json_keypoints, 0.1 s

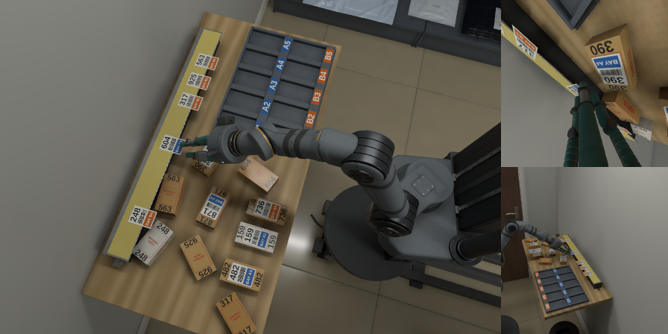R 733 -32 16, 73 -15 -67, -65 13 -75, 26. Camera 516 374 1028, 3 -34 -94, -99 -10 0
{"arm": {"points": [645.2, -14.0, 96.2, 748.0, -34.8, 33.5, 718.0, -28.8, -0.7]}}

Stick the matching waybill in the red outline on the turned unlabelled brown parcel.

{"arm": {"points": [649.4, -15.5, 90.3, 752.2, -36.4, 27.5, 722.2, -30.4, -6.7]}}
